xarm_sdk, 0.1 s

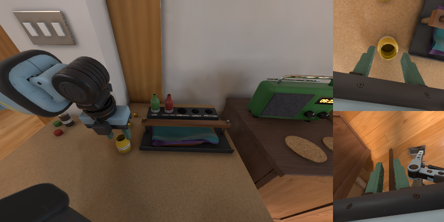R 268 -429 62, 1 0 -100, -100 -1 -1, 20. L 416 268 81, 17 7 -98, 34 -94 -1, 50. Base. Head 22 38. Camera 250 32 372, 73 29 -62, 37 -93 0
right.set_servo_cartesian([268.2, -429.1, 61.8, -179.6, 0.2, -89.6])
right.set_gripper_position(153)
left.set_servo_cartesian([416.2, 268.5, 81.2, -179.7, -10.4, 19.6])
left.set_gripper_position(385)
base.move(0.0, 0.0, 0.0)
head.move(21.9, 38.0)

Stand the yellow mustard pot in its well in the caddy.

right.set_servo_cartesian([268.2, -429.1, 61.9, -179.4, 0.2, -89.6])
left.set_servo_cartesian([418.3, 269.4, 68.7, -179.7, -10.4, 19.6])
